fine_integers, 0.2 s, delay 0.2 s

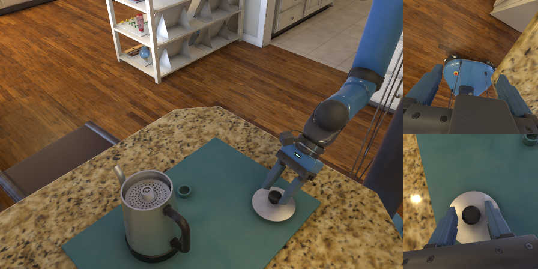R 513 -323 978, 57 -29 -77, -45 -89 0, 47. L 528 62 981, 0 0 -100, 0 -100 0, 94. Base. Camera 1061 -222 1629, -66 -37 -66, -48 88 -1
51283,-32310,97800,27380,-6502,9923,4727,52848,6169,98130,-31414,-1,5,9400,0,0,0

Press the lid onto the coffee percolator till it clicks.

51308,-32290,96778,27375,-6509,9946,727,52845,6175,98136,-31415,0,2,9400,20,5,2
